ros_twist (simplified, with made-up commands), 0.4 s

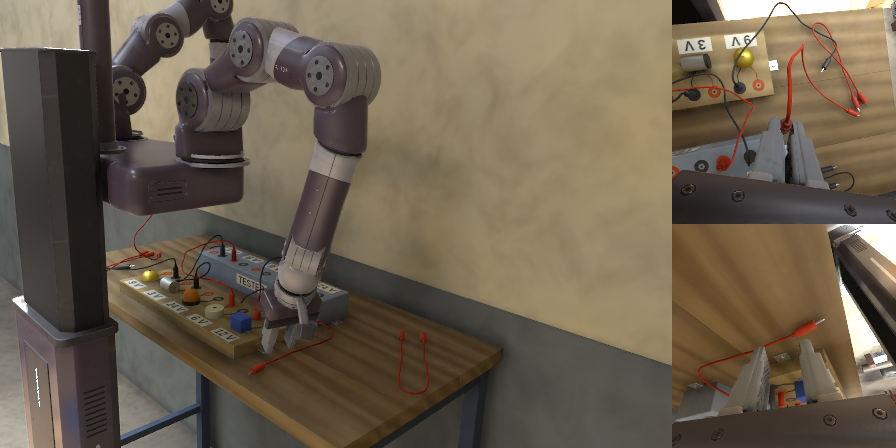R 101 -333 887, 13 43 -89, -96 27 -1, 33. L 262 220 1040, -34 19 -92, 33 94 8, 10. Base. Camera -512 -1049 1348, 70 67 -25, 70 -71 5

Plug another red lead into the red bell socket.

right_twist: {linear: {x: 0.001, y: -0.001, z: 0.000}, angular: {x: 0.00, y: 0.00, z: 0.00}}
right_gripper: {position: 0.033}
left_twist: {linear: {x: -0.058, y: -0.076, z: -0.151}, angular: {x: 0.12, y: 0.60, z: -0.27}}
left_gripper: {position: 0.000}
cmd_vel: {linear: {x: 0.000, y: 0.000}, angular: {z: 0.000}}
